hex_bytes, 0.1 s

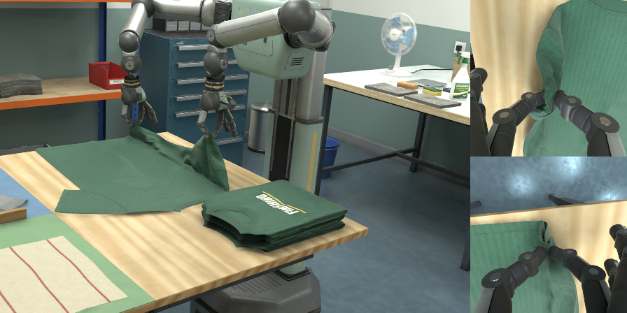R -335 663 2290, 7 99 7, 78 -10 62, 0, tips 0 -11 145, 23 78 145, 0 7 147, -23 78 145. L -33 570 1905, 0 100 0, -77 0 -64, 1, tips 0 13 144, 23 -78 145, 0 -5 147, -23 -86 142. Base. Camera 733, 2 32 95, 100 -8 0

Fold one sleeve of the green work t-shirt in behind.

8147CD7F97D0804802FFF80080080080080080080080080080080080080C85D808800800800FFF800800800800800800800800800800800800800800800
